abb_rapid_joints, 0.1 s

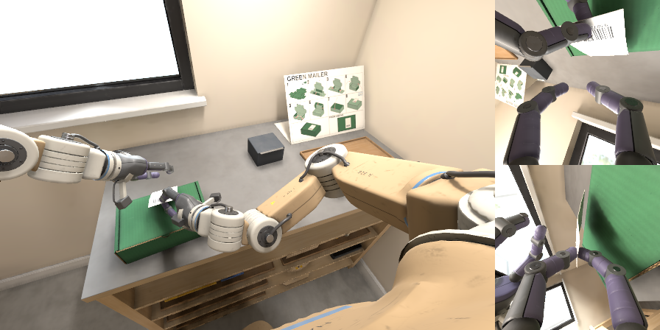R joints 60 22 -109 109 45 -60 -116, 486 -29 142, 86 37 -36, -41 6 -91, 0, tips 0 -7 145, 0 5 146. L joints 83 6 -78 67 -55 -10 28, 543 -49 192, 36 -57 -74, 49 79 -37, 25, tips 0 21 146, 0 -20 147. Torso joints 575. Base. Head -32 43. Camera 89 -42 590, 62 -38 -69, -52 -85 0
T_ROB_R: MoveAbsJ [59.6,22.0,-108.6,108.5,45.0,-60.5,-116.0], vmax, fine, tool0;
T_ROB_R: g_MoveTo 0.0;
T_ROB_R: Set_thumb [0.0,-6.6,145.2];
T_ROB_R: Set_index [0.0,5.3,145.9];
T_ROB_L: MoveAbsJ [83.4,6.4,-77.9,66.7,-54.7,-9.8,27.7], vmax, fine, tool0;
T_ROB_L: g_MoveTo 25.0;
T_ROB_L: Set_thumb [0.0,21.2,145.8];
T_ROB_L: Set_index [0.0,-20.4,146.6];
Set_torso [575.4];
Set_base [0.0,0.0,0.0];
Set_head [-31.5,43.1];

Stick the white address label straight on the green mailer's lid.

T_ROB_R: MoveAbsJ [57.4,22.8,-106.6,108.0,39.6,-60.0,-111.5], vmax, fine, tool0;
T_ROB_R: Set_thumb [0.0,2.4,140.4];
T_ROB_R: Set_index [0.0,-8.8,138.1];
T_ROB_L: MoveAbsJ [81.6,5.2,-79.5,62.2,-52.7,-6.9,23.3], vmax, fine, tool0;
T_ROB_L: g_MoveTo 25.3;
T_ROB_L: Set_thumb [0.0,21.4,145.8];
T_ROB_L: Set_index [0.0,-20.7,146.7];
Set_base [0.3,0.0,0.0];
